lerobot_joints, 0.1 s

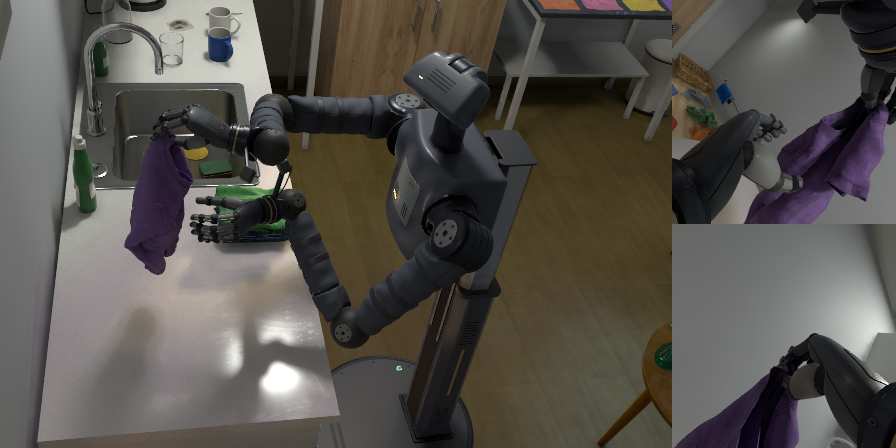R joints 93 4 -69 86 -9 -97 67, 668 7 475, 83 -25 -50, 48 -14 86, 0, tips 15 47 121, 21 59 126, 4 56 124, -12 53 122, -27 55 109. L joints 35 0 -48 109 -64 -84 133, 595 43 314, 98 -21 5, -19 -96 -22, 72, tips 15 -3 125, 21 -90 126, 4 -91 125, -13 -91 122, -28 -92 108. Torso joints 754. Base. Camera 697 1313 1434, -23 -71 -66, -97 21 11
{"right_j1.pos": 93.0, "right_j2.pos": 3.6, "right_j3.pos": -68.8, "right_j4.pos": 86.4, "right_j5.pos": -8.5, "right_j6.pos": -96.9, "right_j7.pos": 66.9, "right_grip.pos": 0, "right_thumb_x.pos": 15.5, "right_thumb_y.pos": 46.7, "right_thumb_z.pos": 120.9, "right_index_x.pos": 21.1, "right_index_y.pos": 59.2, "right_index_z.pos": 125.6, "right_middle_x.pos": 4.1, "right_middle_y.pos": 55.9, "right_middle_z.pos": 124.2, "right_ring_x.pos": -12.1, "right_ring_y.pos": 52.7, "right_ring_z.pos": 121.8, "right_little_x.pos": -27.3, "right_little_y.pos": 54.7, "right_little_z.pos": 109.2, "left_j1.pos": 35.4, "left_j2.pos": 0.0, "left_j3.pos": -48.3, "left_j4.pos": 109.2, "left_j5.pos": -63.9, "left_j6.pos": -83.9, "left_j7.pos": 132.7, "left_grip.pos": 75, "left_thumb_x.pos": 14.7, "left_thumb_y.pos": -3.5, "left_thumb_z.pos": 124.6, "left_index_x.pos": 21.1, "left_index_y.pos": -90.1, "left_index_z.pos": 125.8, "left_middle_x.pos": 4.2, "left_middle_y.pos": -90.7, "left_middle_z.pos": 125.4, "left_ring_x.pos": -12.7, "left_ring_y.pos": -90.6, "left_ring_z.pos": 122.0, "left_little_x.pos": -27.7, "left_little_y.pos": -92.2, "left_little_z.pos": 108.2, "t1.pos": 754.3, "forward.pos": 0.0, "left.pos": 0.0, "turn_left.pos": 0.0}

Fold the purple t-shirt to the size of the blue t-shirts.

{"right_j1.pos": 93.0, "right_j2.pos": 3.6, "right_j3.pos": -68.8, "right_j4.pos": 86.3, "right_j5.pos": -8.5, "right_j6.pos": -96.9, "right_j7.pos": 66.9, "right_grip.pos": 0, "right_thumb_x.pos": 17.2, "right_thumb_y.pos": 58.9, "right_thumb_z.pos": 115.0, "right_index_x.pos": 20.1, "right_index_y.pos": 45.5, "right_index_z.pos": 120.5, "right_middle_x.pos": 4.4, "right_middle_y.pos": 53.2, "right_middle_z.pos": 123.0, "right_ring_x.pos": -12.1, "right_ring_y.pos": 52.6, "right_ring_z.pos": 121.8, "right_little_x.pos": -27.2, "right_little_y.pos": 54.7, "right_little_z.pos": 109.2, "left_j1.pos": 36.6, "left_j2.pos": -0.9, "left_j3.pos": -49.3, "left_j4.pos": 107.4, "left_j5.pos": -64.2, "left_j6.pos": -86.1, "left_j7.pos": 134.9, "left_grip.pos": 75, "left_thumb_x.pos": 14.7, "left_thumb_y.pos": -3.1, "left_thumb_z.pos": 124.5, "left_index_x.pos": 21.1, "left_index_y.pos": -89.6, "left_index_z.pos": 125.8, "left_middle_x.pos": 4.2, "left_middle_y.pos": -90.6, "left_middle_z.pos": 125.4, "left_ring_x.pos": -12.6, "left_ring_y.pos": -90.2, "left_ring_z.pos": 122.0, "left_little_x.pos": -27.6, "left_little_y.pos": -92.6, "left_little_z.pos": 108.3, "t1.pos": 754.1, "forward.pos": 0.0, "left.pos": 0.0, "turn_left.pos": 0.0}
